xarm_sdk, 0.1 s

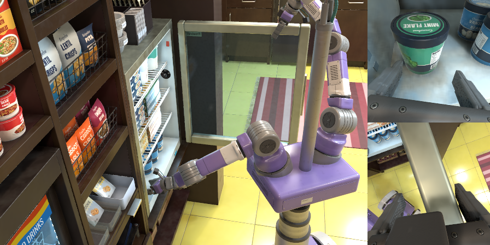R 542 -143 718, 35 31 -89, 75 -66 6, 94. L 421 625 38, 58 67 -46, 71 -70 -11, 92. Camera -1139 789 1437, 81 -20 -55, -28 -96 -6
right.set_servo_cartesian([542.3, -143.0, 718.1, 176.0, -27.2, 50.3])
right.set_gripper_position(850)
left.set_servo_cartesian([420.9, 625.1, 37.9, -166.0, -61.6, 33.1])
left.set_gripper_position(834)

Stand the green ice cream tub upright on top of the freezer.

right.set_servo_cartesian([542.3, -143.1, 718.0, 176.0, -27.2, 50.3])
left.set_servo_cartesian([429.9, 643.7, 34.4, -169.7, -65.1, 41.0])
